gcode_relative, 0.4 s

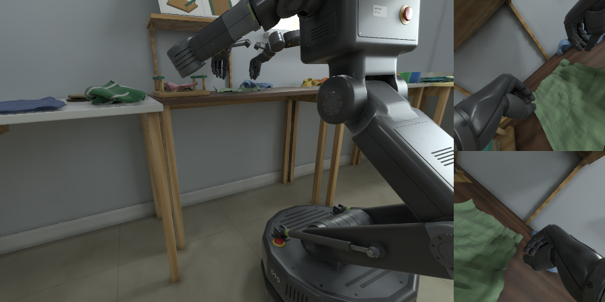R 645 -35 855, 27 4 -96, 95 14 28, 3, tips 15 38 124, 21 56 126, 4 56 125, -13 57 122, -28 59 109. L 604 169 864, 33 -7 -94, -92 18 -34, 4, tips 15 -38 124, 21 -57 126, 4 -57 125, -13 -57 122, -28 -59 109. Base. Camera -452 625 848, 87 -38 -32, -41 -91 -3

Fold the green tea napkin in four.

T1 G91 G1 X-45.7 Y-3.6 Z-8.8 A-0.1 B0.2 C5.1 S3.9
T2 G91 G1 X33.5 Y-6.6 Z-0.9 A0.9 B2.7 C5.0 S3.9
